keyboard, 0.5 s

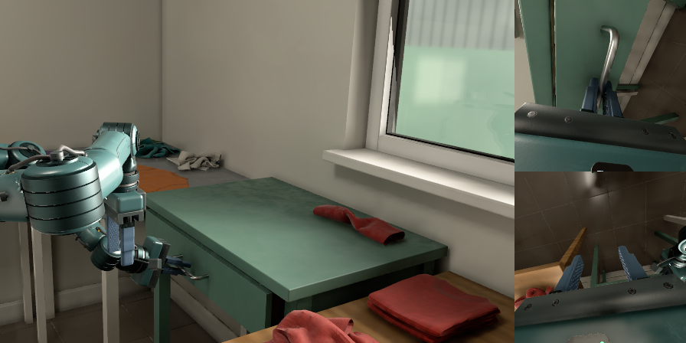R -235 392 933, 0 100 0, -56 0 83, 60. L -159 565 1258, 76 37 53, -31 93 -21, 10. Base. Camera 1291, 1 24 97, 100 -4 0

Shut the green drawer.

L> d15 w10 x9
